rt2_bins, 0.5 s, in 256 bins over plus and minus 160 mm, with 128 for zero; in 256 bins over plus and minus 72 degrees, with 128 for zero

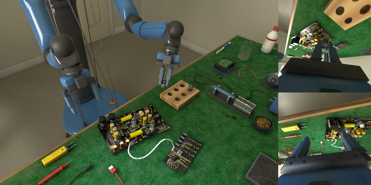R 602 -288 138, 36 0 -93, 0 100 -1, 94. L 705 31 124, 28 -50 -82, 87 49 0, 20. Camera 1131 -496 678, -55 49 -67, 67 74 0

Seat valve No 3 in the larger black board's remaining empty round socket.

0 128 128 128 128 128 128 0 125 75 128 128 128 194 228
